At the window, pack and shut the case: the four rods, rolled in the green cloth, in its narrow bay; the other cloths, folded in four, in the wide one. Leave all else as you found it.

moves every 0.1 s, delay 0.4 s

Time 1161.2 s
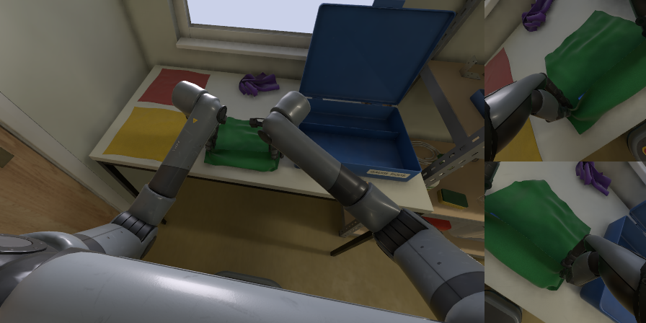C557 R528643348496593463510537592000t515542622i524550625m506549626r487547621e581604272 L475642359491593464477462410000t514458624i524451625m506450626r487452621e441618277 E510556

R500501501499500500500
R500502502 L501502502499500500500
R500503503498500501500 L501503503498499500500
R500503503 L501503504498499501500
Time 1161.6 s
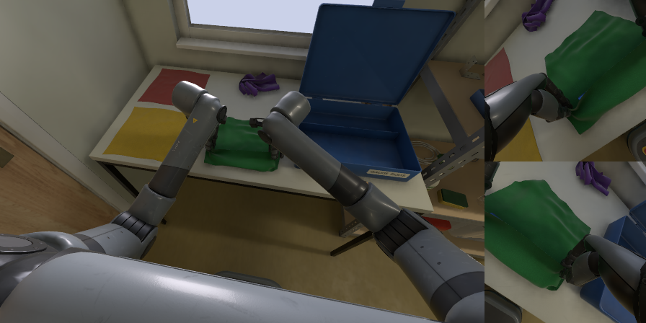C557 R528643348496593463510537592000t515542622i524550625m506549626r487547621e581604272 L475642359491593464477463410000t514458624i524451625m506450626r487452621e441617277 E510556

R500503504498500500500 L501504505498500501500
R501504504498501500500 L501504505
R501504504498501500500 L500503505498500500500
R501504504 L500503505
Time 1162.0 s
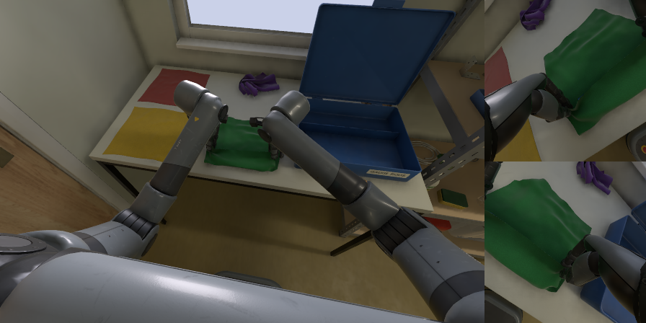C557 R528644349496592461510539591000t515542622i524550625m506549626r487547621e580604273 L475643359491592462478460411000t514458624i524451625m506450626r487452621e442617278 E510556

R501503504499500500500 L501503505499500501500
R501503503 L501503504
R500502503499500501500 L501502504499500500500
R500501502 L501501503
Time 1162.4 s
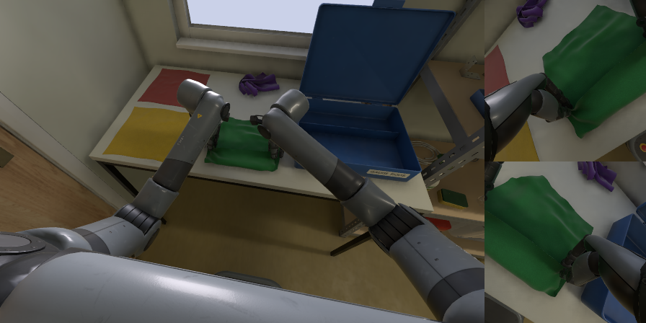C557 R528645351495591459510542590000t515542622i524550625m506549626r487547621e578603274 L476645361490591460478458412000t514458624i524451625m506450626r487452621e443616281 E510556

R500501502 L500501502
hold
hold
hold
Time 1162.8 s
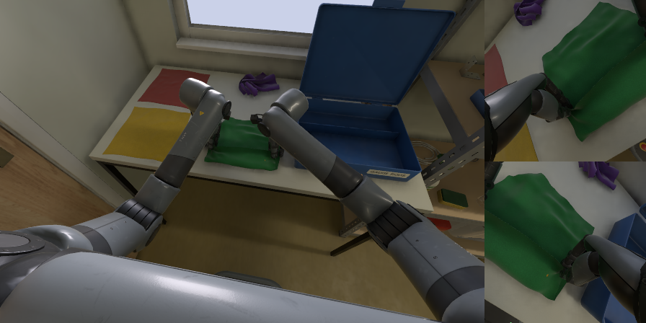C557 R528647352495590457510543589000t515542622i524550625m506549626r487547621e577602275 L476646363489590458479456413000t514458624i524451625m506450626r487452621e443615283 E510556

L500500500
Rt505522490 Li499516493
R501500501503499499500t504513494i499492496m500498496r499506501 L501500501503500500500t505482492i499507496m500502497r499494501
R501501502506499498500t502494500i501509500m500512499r499516501 L501501502506500499500t503504498i501490501m500491500r499486501
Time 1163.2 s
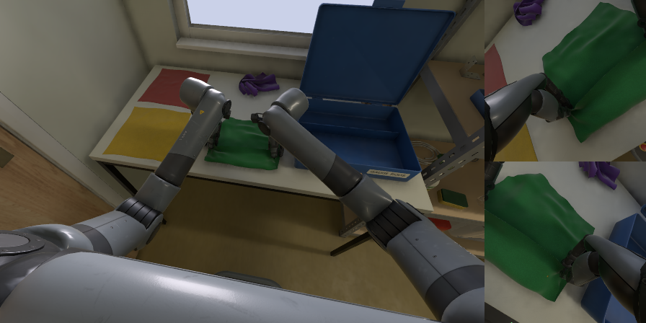C557 R528647353494590457510544589000t515542622i524550625m506549626r487547621e577602276 L476646364489590457478456413000t514458624i524451625m506450626r487452621e444614283 E510556

R501501502507500498500t502481501i502520500m500518500r498523500 L500501503507500498500t503517500i502480500m500480500r498478500
R500500503508500499500t502478501i502520500m500521500r498518499 L500501503508500498500t503522500i502478500m500482500r499484500
R501501503508500499500t501482501i502521499m500518499 L500502503508500498500t501520501i502478500m500483499r499492499
R501503504507500499500t500493501i502517500m500515499r500505499 L501504503507500498500t500509500i502482500m500484499r500495499
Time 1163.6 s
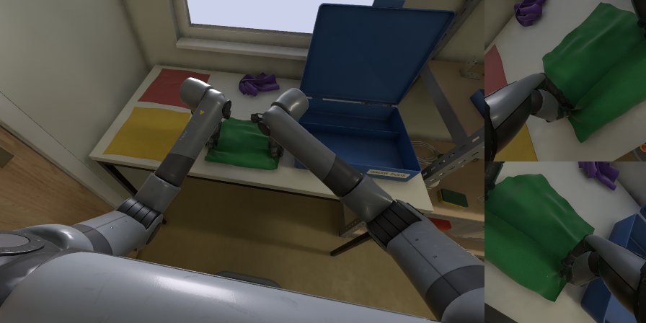C557 R528647353495591458510542590000t515542622i524550625m506550626r487548621e578602275 L476646364489591459478458412000t514458624i524450625m506450626r487451621e444615283 E510556

R501504504507500499500i501514500m500511500r500502500 L501504504507500499500t500502500i501485500m500487499
R501504504507500499500i501511501 L501505504507500499500i501487500m500490500
R501504504507500499500 L500505503507500498500i501490501m500495501
R502504504507500499500t500507499i500503501 L500504503506500498500
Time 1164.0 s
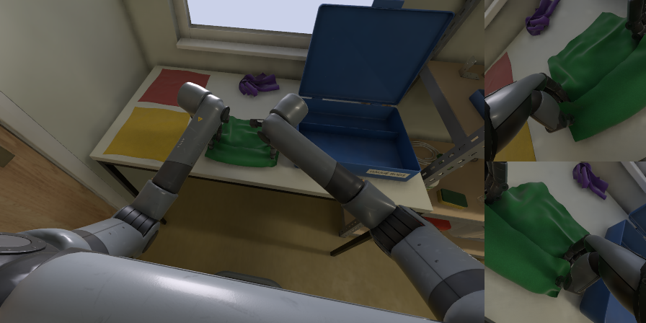C556 R528647355497595469510531595028t517523623i525567623m506569624r485570621e580604274 L477646366492595470477469408027t517477623i525434623m506433624r486432621e442617280 E510556

R502503504507500499500t500514498i500496501m500498501 L501504504506500499500t500496500i501493502m500494502r500498500
R501502504507500500500t501521495i499490500m500495500 L501504504506500499500t501486498i500504501m500501501
R500502502504500500500t502521494i499488499m500493500 L501504502504500499500t502477495i499511500m500505500
R500501501t501512496i499492499r500498500 L500503500t502476492i499515498m500508499
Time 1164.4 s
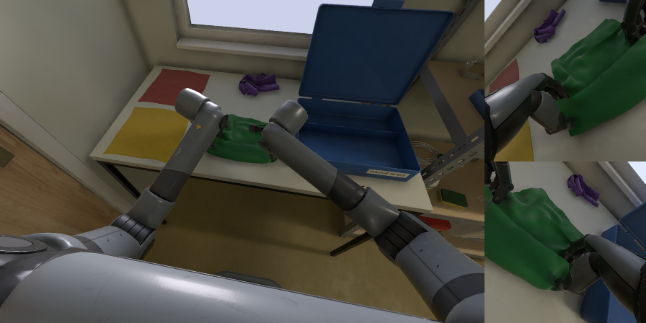C556 R528646357499598480510520597039t517521624i526576623m506578623r485572621e581605271 L477646368495598481476481405040t517479623i526424623m506422623r485428621e440618275 E510556

Rt499481503i500504501m500498501r500501500 Lt501484495i499512498m500508499r500502500
Rt498477505r500501500 Lt500497499i500505499r500504500
Rr500501500 Lt498525507i501493502m500501502r500501500
Rm500501501
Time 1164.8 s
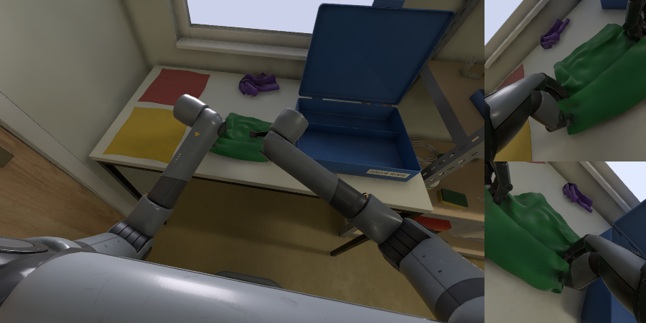C557 R529647358499599490510510599014t518540620i526568624m506574624r485572621e583606268 L477646369497599490476490403027t518467622i526426624m506422624r485427621e439619272 E510556

R500501501501500500500 L500501501
R501501504504500500500i500502501 L500502504503500499500i500496501
R501500507506500499500 L501501507506500498500i500496501m500498501
R501499508507500499500 L501500508507500498500
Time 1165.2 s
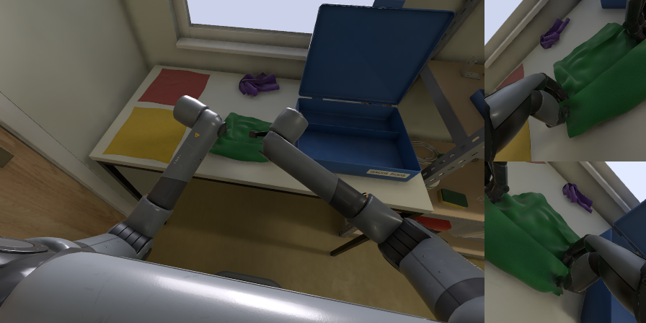C557 R529647358499599490510511599030t517524623i526571624m506572624r485573621e583606268 L477646369497599490476490403009t518458619i525435623m506429623r485429621e439620271 E510556

R501498509507500500500i500499500e504498500 L501499509506500498500i500497501
R502497508505500500500 L501497509505500498500i500499500
R502495508504500500500 L502494508504500499500i500501500
R502494507 L502493507503500500500m500500499
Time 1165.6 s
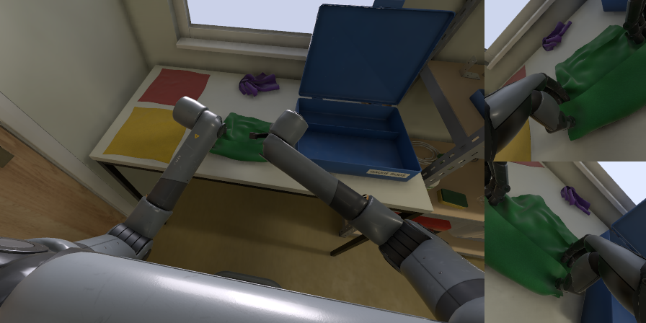C557 R529647359500600494510505599034t516521623i526573625m506572625r485572621e583607267 L478646371498600495476494403033t517478624i526429625m506429625r485428621e439620270 E510556

R501493507502500500500 L501493507502500500500
R500492506 L501493506
R500492506501500500500 L501493505501500499500
R501492504 L501493505
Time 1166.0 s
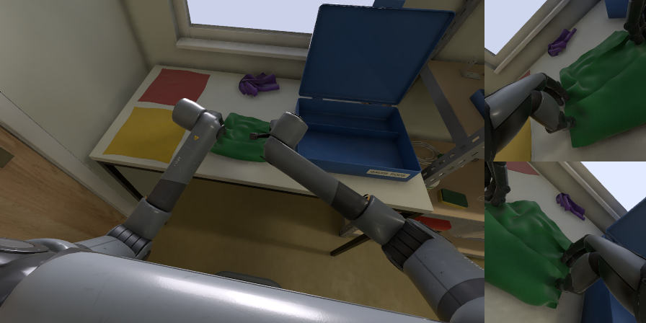C557 R530646363500600502510498599034t516521623i526572625m506572625r485572621e584606267 L478645374501600502476502403035t517479624i526427625m506427625r485428621e439620270 E510556

R501493503 L501493504
R500494502 L500494502
R500496502 L500496501
hold
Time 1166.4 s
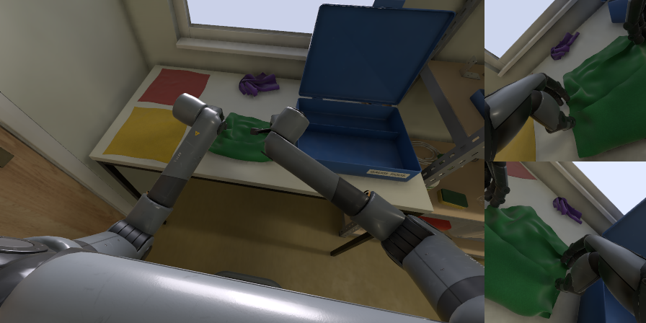C557 R530643366500600504510496599034t516521623i526572625m506572625r485572621e584605269 L479642377501600504476504403035t517479624i526428625m506428624r485428621e439619272 E510556

hold
L500500500
hold
hold
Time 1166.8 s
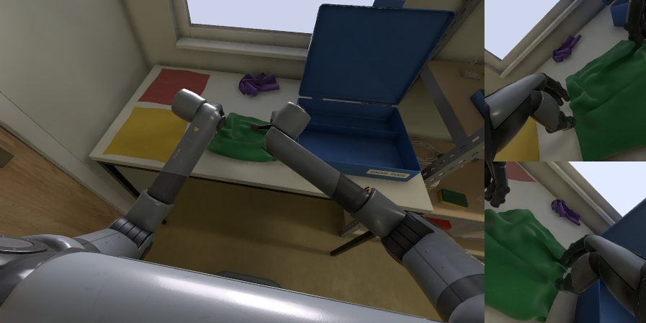C557 R530640367500600505510495599034t516521623i526572625m506572625r485572621e584604270 L479639378502600504476505403035t517479624i526428625m506428624r485428621e439619274 E510556

hold
hold
hold
hold
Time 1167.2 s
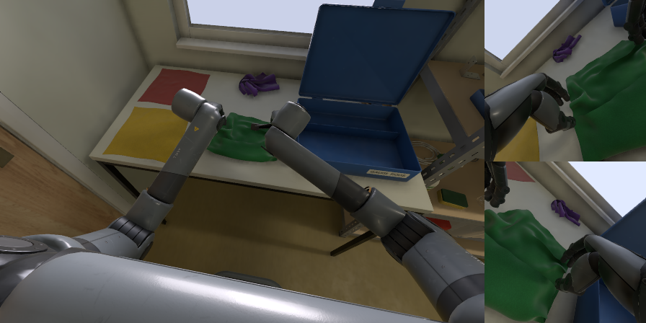C557 R530640367500600505510495599034t516521623i526572625m506572625r485572621e584604270 L479639379502600504476505403035t517479624i526428625m506428624r485428621e440618274 E510556

hold
hold
hold
hold
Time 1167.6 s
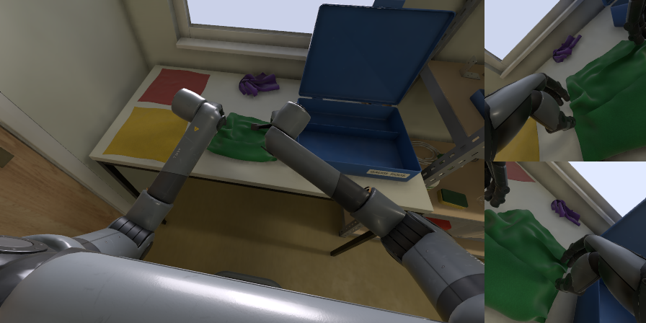C557 R530640367500600505510495599034t516521623i526572625m506572625r485572621e584604270 L479639379502600504476505403035t517479624i526428625m506428624r485428621e440618274 E510556

hold
R500499502 L502499501
R501497504 L504497503
R501496506499501500500 L507496506499500501500
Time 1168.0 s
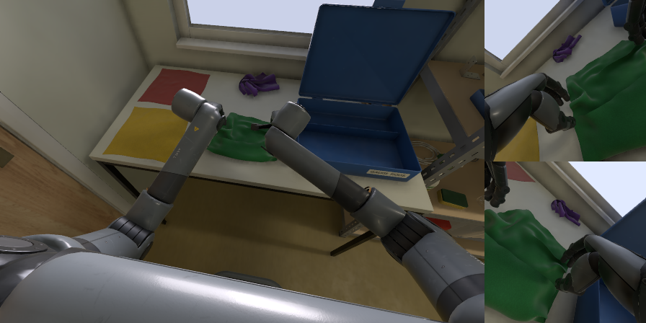C557 R530640367500600505510495599034t516521623i526572625m506572625r485572621e584604270 L479639379502600504476505403035t517479624i526428625m506428624r485428621e440618274 E510556

R502495508498501500500 L509495508
R502495511496500500500 L510496511498500501500
R502495513495500500500 L511495513497500501500
R503497514495500500500 L510496514496500501500
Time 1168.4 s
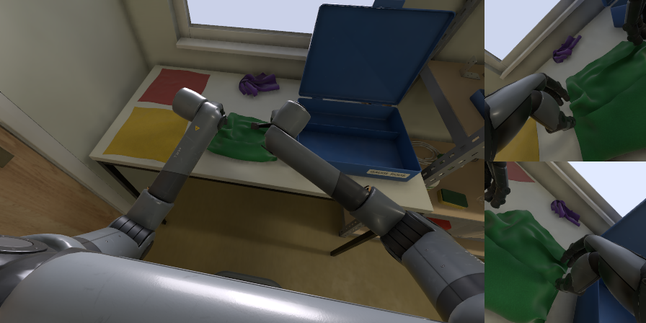C557 R531639368500600505510495599034t516521623i526572625m506572625r485572621e584604271 L480639379502600504476505403035t517479624i526428625m506428624r485428621e440618275 E510556

R503498513495500501500 L509497515495500501500e503487523
R502499513494500501500 L507498517495500501500e502485525
R502500514493500501500 L505499518494500501500
R502501515492500501500 L504501518493500502500
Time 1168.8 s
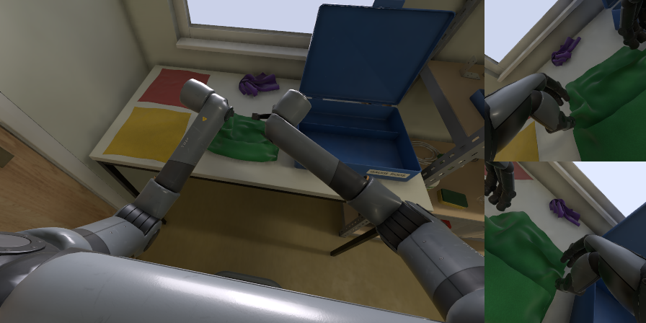C557 R531638373500600499511501599034t516521623i526572625m506572625r485572621e581601275 L484637384500600501476501403035t517479624i526428625m506428624r485428621e443615281 E510556

R503503514492500501500 L504502518492500502500
R501506510494500501500 L504505517492500502500e508477524
R501509507496500500500 L503507515493500502500
R500510503498500500500 L500509509
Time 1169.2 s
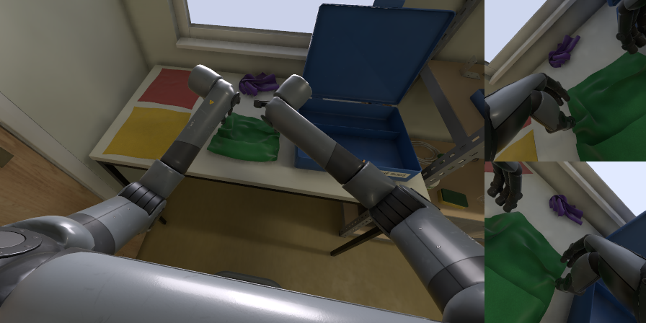C557 R532637378499599490511510599034t516521623i526572625m506572625r485572621e577596282 L487636390498600493476492403035t517479624i526428625m506428624r485428621e446609292 E510556

R500509501 L500511503
R500508499 L500510500
R500505499 L500507499
R500503500
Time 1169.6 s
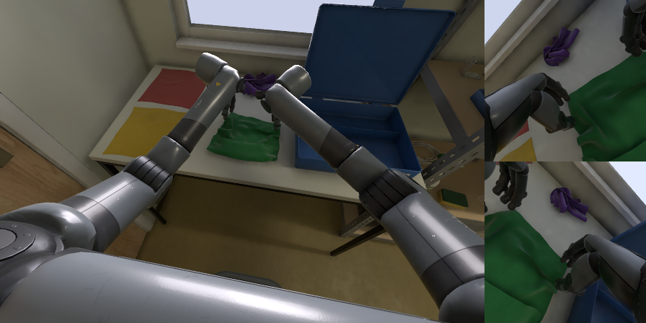C557 R533640382498598480511520597034t516521623i526572625m506572625r485572621e572591287 L489638397495598480476480405035t517479624i526428625m506428624r485428621e450599302 E510556

L500501500
hold
hold
hold
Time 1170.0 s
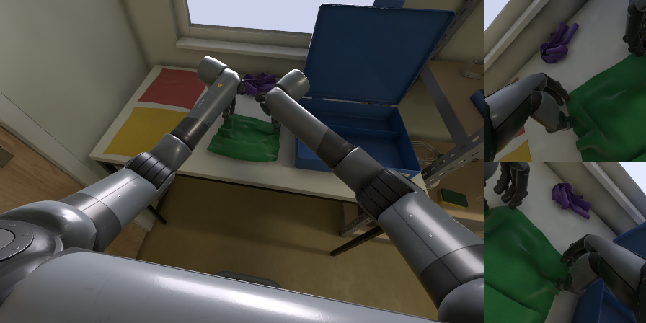C557 R533643383498598480511521597034t516521623i526572625m506572625r485572621e571592287 L489642398495598480476479405035t517479624i526428625m506427624r485428621e451599302 E510556

hold
hold
L500499500
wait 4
R500501499
L500501500
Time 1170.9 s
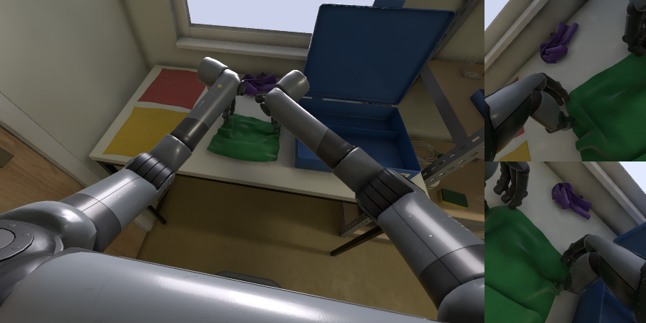C557 R533644383498598480511520597034t516521623i526572625m506572625r485572621e571592287 L489642398495598480476480405035t517479624i526428625m506427624r485428621e451599302 E510556

R500502499
R500502500 L500501499
R500502500 L500501499
R500501499
R500502499 L500501499
L500501499
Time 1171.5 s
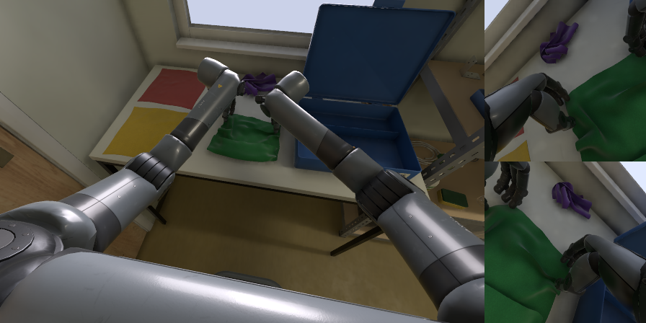C557 R533644383498598480511520597034t516521623i526572625m506572625r485572621e571592287 L489643398495598480476480405035t517479624i526428625m506427624r485428621e451599302 E510556

L500501500
hold
hold
hold
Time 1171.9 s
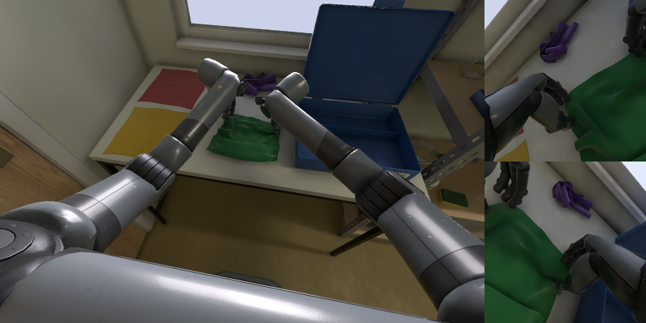C557 R533645382498598480511520597034t516521623i526572625m506572625r485572621e571593286 L489643398495598480476480405035t517479624i526428625m506427624r485428621e451599302 E510556

R500501500 L500501499
R500503500 L501503498
R500505500 L502505498
R500505500 L503506498
R500504500 L502505499499500500500
R500505499i500501500
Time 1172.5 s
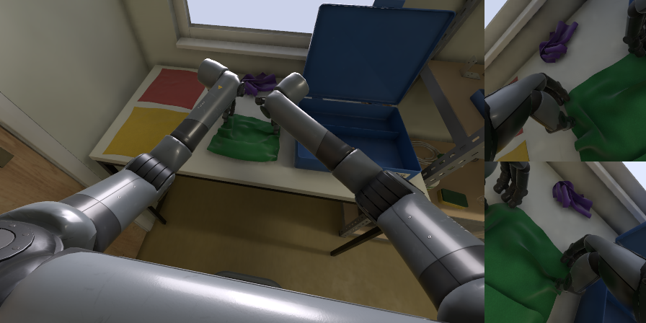C557 R533645382498598480511520597034t516521623i526572625m506572625r485572621e571593286 L489644398495598480476480405035t517479624i526428625m506427624r485428621e451600302 E510556

L500503500i500499500
hold
R501504499i500502500
Rm500501500 Li500498500
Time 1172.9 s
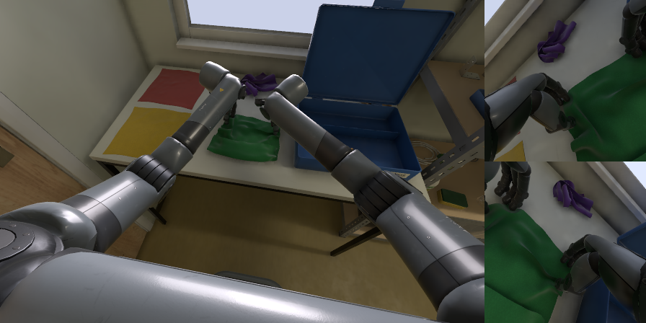C557 R533646383498598480511520597034t516521623i526571625m506572625r485572621e570593287 L490645398495598480476480405034t517479624i526429625m506428624r485428621e452600302 E510556

hold
Ri500502500
Rm500501500 Li500498500
hold
R501503501i500502501
R501503502 L500502501
R501504503i500503501 L500502502i500498501
R501504504 L500503503
R502504505i500505501 L500503504500500500500i500497501
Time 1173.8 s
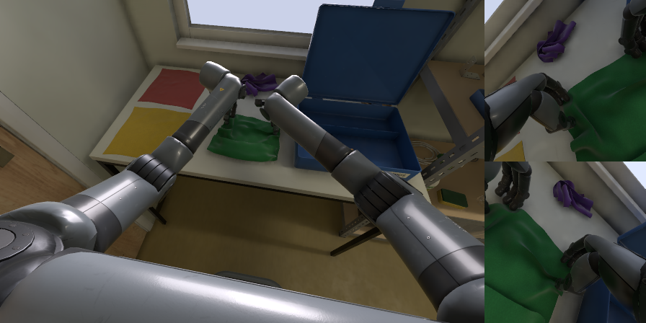C557 R533647383498598481511520597034t516521623i526571624m506572624r485572621e570593287 L490645398495598480476479405034t517479624i526429624m506428624r485428621e452600302 E510556

R502504506 L499503505
R502504507i501506501 L499503505
R501505507 L499503505i500496501
R501505507i501507501 L500503504i500495501
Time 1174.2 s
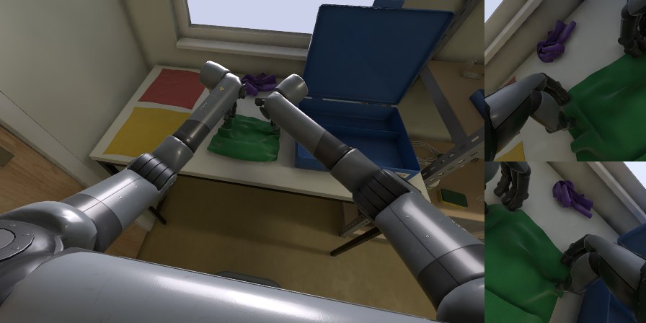C557 R533647384498598480511520597033t516521623i526570624m506572624r485572621e569592288 L490645398495598480476479405034t517479624i526429624m506428624r485428621e452599303 E510556

R502505507 L500503504
R502505506m500501501 L500503505
R502505506i501507501 L500503505
R502505506 L500504505
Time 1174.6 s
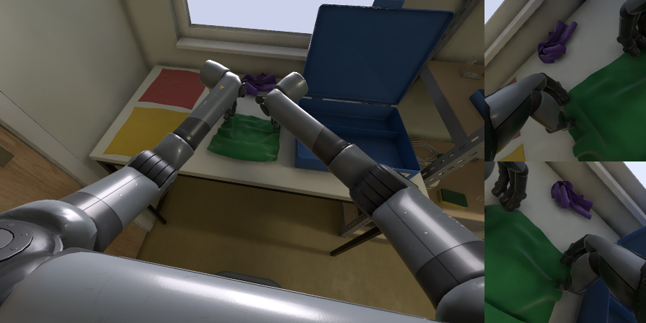C557 R534647387498598480510520597033t516521623i526570624m506572624r485572621e567590289 L490645400495598480476480405034t517479624i526429625m506428624r485428621e453598304 E510556

R502505505i501507501 L499504504i500496500
R502505504 L499503503
R501505503 L499503503
R501505502i501507501m500502500
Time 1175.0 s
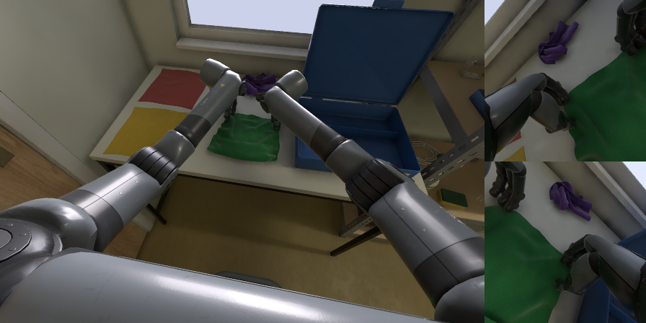C556 R534647390498598481510520598033t517521623i526571624m506572625r485572621e565588291 L490645401495598480476480405034t517479624i526428625m506428624r485428621e454597305 E510556

Li500496501
hold
hold
R501506500500500500500 L500504501501500500500
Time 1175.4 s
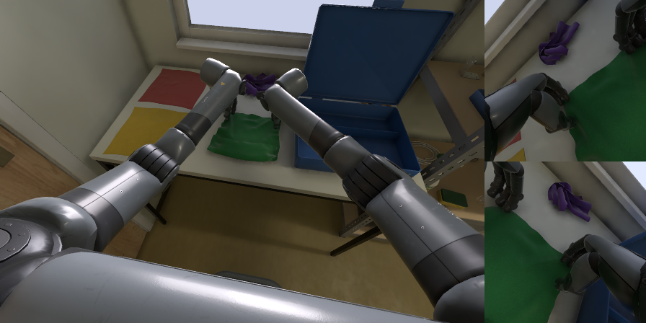C556 R535646391498598481511520598034t517521623i526572624m506572625r485572621e564587292 L490645402495598480476480405035t517479624i526428624m506428624r485428621e454595306 E510556

R501506500503500499500 L499505500504500499500
R501506499507500499500 L499506499507499498500
R501507498510500499500 L499506498511499497500
R501507497511500499500m500499500 L499506498512500498500i500497500
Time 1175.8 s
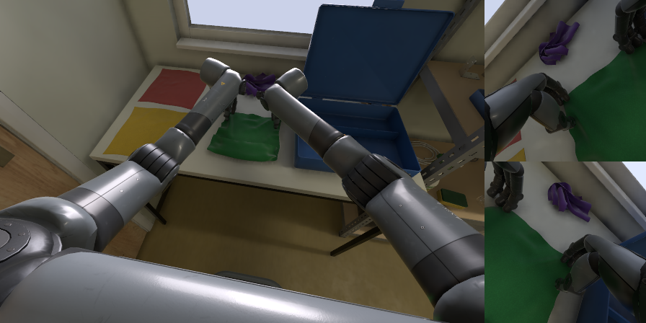C556 R535646391498598481511519598035t517521623i526572625m506573625r485572621e563587292 L490645403495598480476480405035t517479624i526427625m506428624r485428621e454595306 E510556

R501506497509500499500i500504501 L499505499509500498500
R501505499505500499500 L499505500505500499500
Ri500502501m500499500 Li500499500
R501505501i500501500
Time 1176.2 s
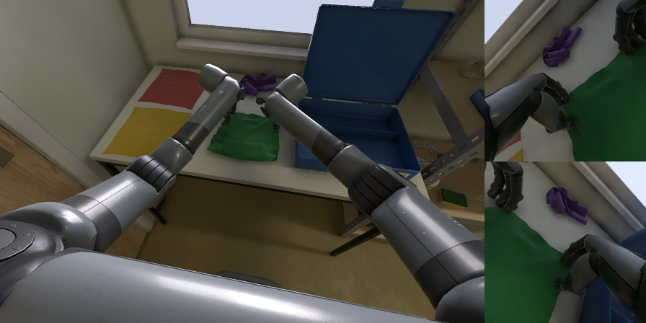C557 R534647391499600491510509599036t517521623i526574625m506573625r485572621e568592288 L490646402498600492476491403035t517479624i526427625m506428624r485428621e451602301 E510556

Ri500499500 L499504501i500500501
R501506500 Lt500500499
Ri500499500 L499505501i500501500
Ri500498500 Li500501500
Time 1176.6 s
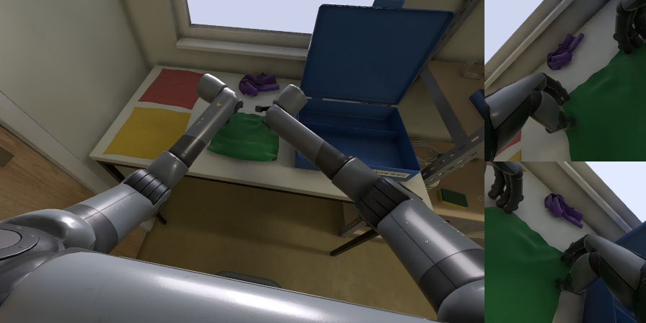C557 R534647391500600501510499599036t517521623i526576626m506572625r485572621e571595285 L490646402500600501476501403036t517479624i526426625m506428624r485428621e448606296 E510556

Rt501501500
Ri500497499 Li500501500
hold
Ri500498499 Li500501500
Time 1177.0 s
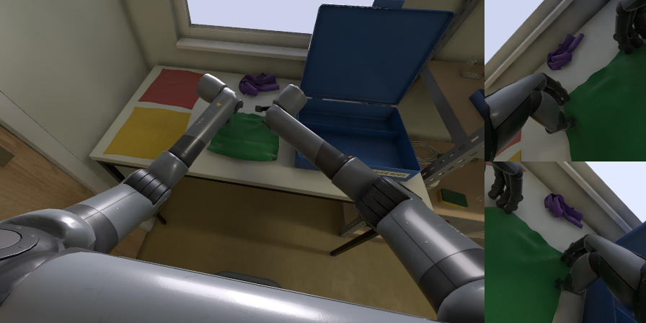C557 R534648391500600501510499599036t516521623i526575625m506572625r485572621e571595285 L490646402500600501476501403035t517478624i526427625m506428624r485428621e448606296 E510556

Rt500502500i500497500m500498500r500498500 Lt500499500i500503500m500502500r500502500
R500505500t500504500i500496500m500495500r500495500 L498505500499499500500t500496501i499506500m500505501r500504500
L498505499
R500506499t500504500i500495500m500495500r500495500 Lt500496500i499506500m500505500r500504500
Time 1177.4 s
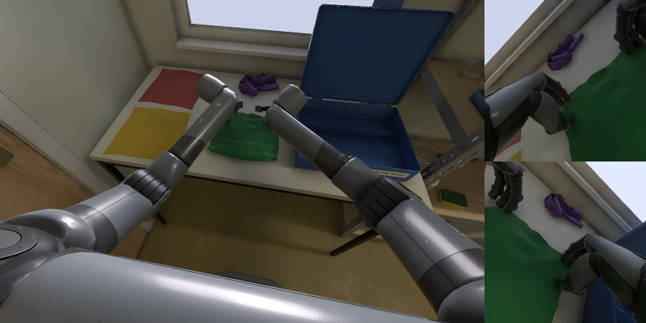C556 R534648391500600500510500599034t517521623i526572625m506572625r485572621e571595285 L490646402500600502476502403035t517479623i526427625m506428624r485428621e448606296 E510556

R500506499t500504500i500496500m500495500r500495500 L499505499t500495500i499506500m500506500r500504500
R501505499t501504500i500496500m500495500r500495500 L500505499t500495500i499506500m500506500r500504500
Rt501504500i500495500m500495500r500495500 Li499506500m500506500r500504500
R501506499t501504500m500495500r500495500 L499505499t500495500i499506500m500506500r500504500
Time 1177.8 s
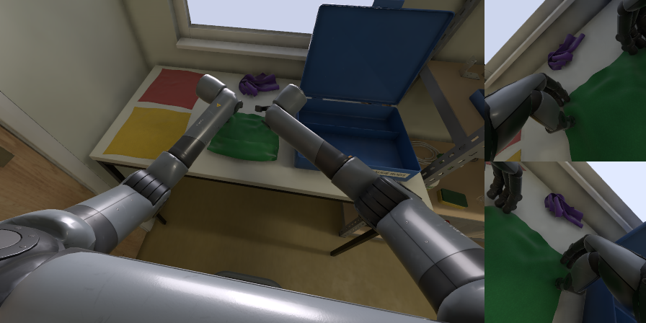C557 R534648391500600500510500599030t516523623i526569625m506569624r485569621e571595285 L489646402500600502476502403030t517477624i526430625m506430625r485430621e448606296 E510556

Rt501505500i500495500m500495500r500495500 L499505499t500494500i499506500m500506500r500504500
R501506499t501505500i500495500m500495500r500495500 L499505499t500494500i499506500m500506500r500504500
Rt501505500i500495500m500495500r500495500 L499506499t500494500i499507500m500506500r500504500
R501505499t500506500i500495500m500495500r500495500 Lt500494499i499507499m500506499r500504500
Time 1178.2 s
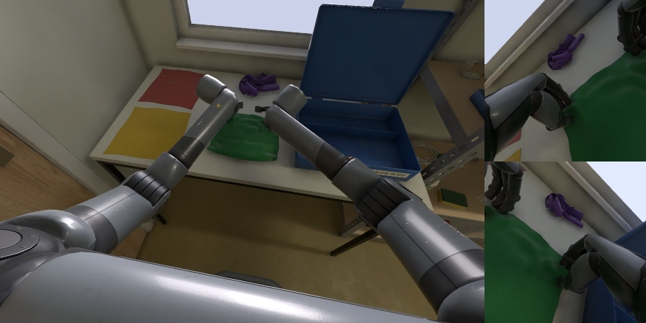C557 R534648390500600500510500599021t516526623i525564625m506562624r486563621e571596285 L490646402500600502476502403018t517472624i525438625m506438625r486435621e448606296 E510556

Rt500506500i500495500m500495500r500495500 L499506499t500493499i499507498m500506499r500504500
R500506500t500506500i499495500m500494500r500494500 Lt500493500i500505499m500506500r500504500
R501506500t501502500i499494500m500494500r501494500 L499505499t500494500r500504500
Rt501502499i499493499m500494499 Lt501490497i499506498m500503498r501508500
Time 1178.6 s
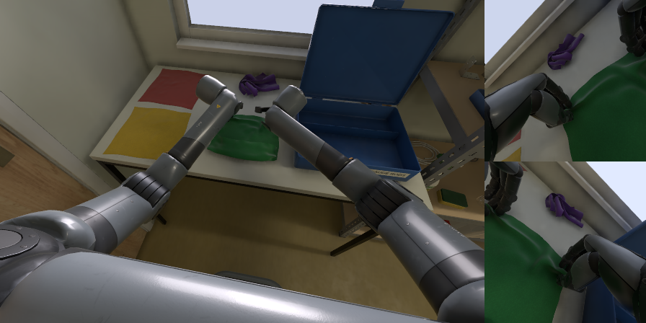C556 R534648390500600500510500599012t516529624i524558625m506557625r487557621e572596284 L490646401500600502476502403005t517467624i524445625m506445625r486440621e448607295 E510556

R501506500t501508498i500494498m500498499 Lt502479491i499514494m500507496r501508500
Rt502518495i499492497m500497498 Lt504470487i498519492m500510495
Rt503527491i499488494m500495497 L499505501
Rt504529489i499487494m500493496
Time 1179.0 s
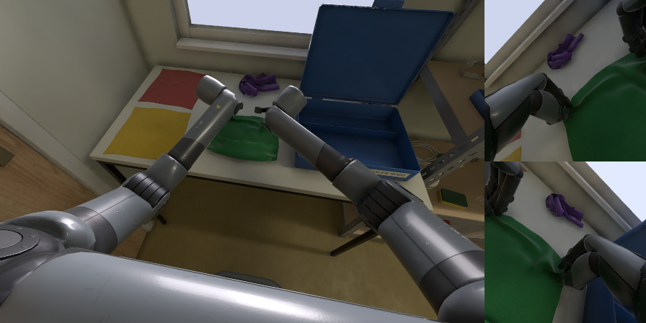C556 R534647389500600500510500599005t516531624i524555626m506551625r487550621e572596284 L490646401500600501476501403000t517463625i524448625m506450626r487445621e448607295 E510556

Rm500492496
Rt504529489
Ri499487494
Rm500491496
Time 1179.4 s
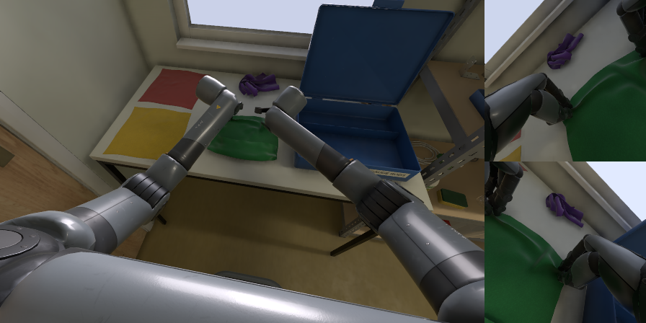C556 R534648389500600500510500599000t516535624i524548624m506549625r487548621e572596284 L489646400500600501476501403000t517463624i524450625m506451625r487453621e448607295 E510556

hold
Rt504529488i499486494
hold
hold
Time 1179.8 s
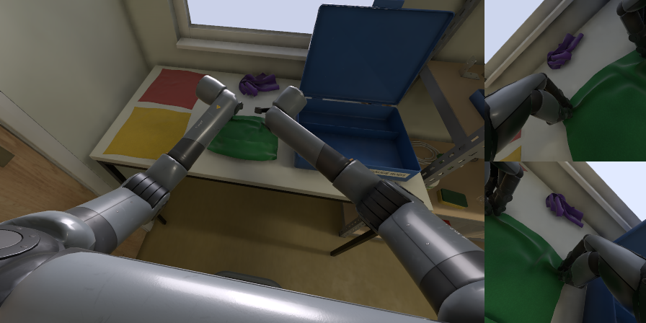C556 R534648389500600500510500599000t516536624i524547624m506549625r487548621e572596284 L489646400500600501476501403000t517462624i524450625m506451625r487453621e448607295 E510556

R501504500 L499502500
R501501499 L498500499500501500500
R502497498501500500500 L498495498
R502492497 L498490496
R501487495501501500500m500491495 L498486495
R499485494501501500500 L498485494
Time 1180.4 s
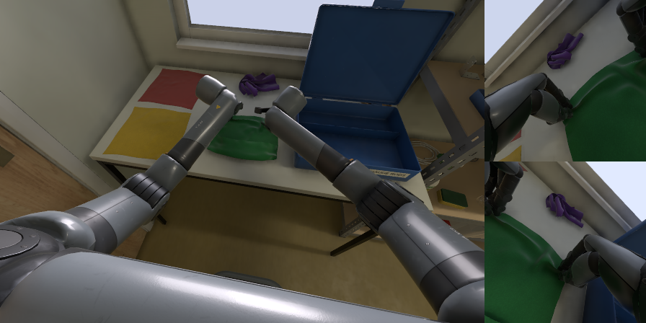C557 R534647389500600500510500599000t515537624i524548624m506548625r487548621e572596283 L489646400500600501476501403000t517462624i524450625m506451625r487453621e447607295 E510556

R498485493501500500500 L498485493501500499500
R499486493501500499500 L498486492
R499487492501500499500 L497486491501500500500
R499487491501500500500 L498486491501500500500
